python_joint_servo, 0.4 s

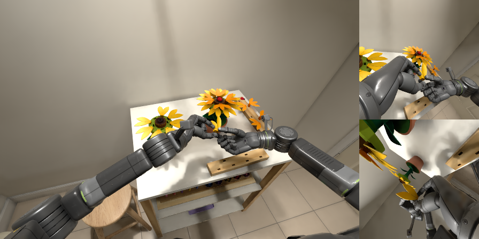R joints 0 56 -14 94 141 -61 80, 404 -250 999, 24 84 49, 19 45 -87, 3, tips 16 33 124, 16 58 126, 7 44 72, -10 41 64, -21 40 58. L joints 43 8 -68 101 16 -41 98, 406 -226 1012, -9 -87 -48, -99 15 -8, 10, tips 15 -29 125, 15 -64 126, 7 -44 74, -10 -40 66, -22 -39 59. Torso joints 363. Base. Head -14 46. Camera 71 -23 1456, 67 -17 -72, -25 -97 0
right.servo_j([-0.006, 0.980, -0.237, 1.634, 2.469, -1.057, 1.393])
right.gripper.move(0.003)
right.move_thumb(0.016, 0.033, 0.124)
right.move_index(0.016, 0.058, 0.126)
right.move_middle(0.007, 0.044, 0.072)
right.move_ring(-0.010, 0.041, 0.064)
right.move_little(-0.021, 0.040, 0.058)
left.servo_j([0.757, 0.142, -1.191, 1.760, 0.277, -0.717, 1.705])
left.gripper.move(0.010)
left.move_thumb(0.015, -0.029, 0.125)
left.move_index(0.015, -0.064, 0.126)
left.move_middle(0.007, -0.044, 0.074)
left.move_ring(-0.010, -0.040, 0.066)
left.move_little(-0.022, -0.039, 0.059)
torso.move(0.363)
base.move(0.000, 0.000, 0.000)
head.move(-0.250, 0.799)

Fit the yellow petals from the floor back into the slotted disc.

right.gripper.move(0.001)
right.move_thumb(0.015, 0.035, 0.123)
right.move_index(0.016, 0.057, 0.125)
left.servo_j([0.784, 0.203, -1.168, 1.836, 0.338, -0.749, 1.695])
left.gripper.move(0.009)
left.move_thumb(0.016, -0.030, 0.125)
left.move_index(0.015, -0.065, 0.126)
left.move_little(-0.021, -0.039, 0.059)
